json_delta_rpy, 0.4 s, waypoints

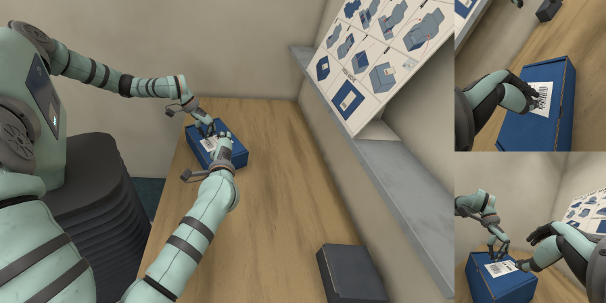R 443 -159 1002, 16 80 -57, 67 34 66, 43, tips 13 11 104, 18 67 105, 3 67 105. L 474 -5 914, 0 0 -100, -74 68 0, 3, tips 10 -31 103, 20 -45 106, 2 -48 106. Base. Camera 238 -569 1405, 37 63 -68, 87 -48 3

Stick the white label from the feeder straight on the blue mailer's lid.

{"right": {"position": {"x": -0.8, "y": 0.5, "z": 0.3}, "rotation": {"roll": 0.0, "pitch": -0.1, "yaw": 0.0}, "thumb": {"thumb_x": 0.2, "thumb_y": 0.5, "thumb_z": 0.0}, "index": {"index_x": 0.0, "index_y": -0.5, "index_z": 0.0}, "middle": {"middle_x": 0.0, "middle_y": -0.6, "middle_z": 0.0}}, "left": {"position": {"x": -3.5, "y": 76.4, "z": 35.7}, "rotation": {"roll": 0.0, "pitch": -0.2, "yaw": 2.0}, "grip": 0.22, "thumb": {"thumb_x": 0.9, "thumb_y": 8.6, "thumb_z": 1.6}, "index": {"index_x": -0.7, "index_y": -11.0, "index_z": -0.2}, "middle": {"middle_x": 1.3, "middle_y": -8.8, "middle_z": -0.1}}, "base": {"forward": 0.0, "left": -0.1, "turn_left": 0.0}}
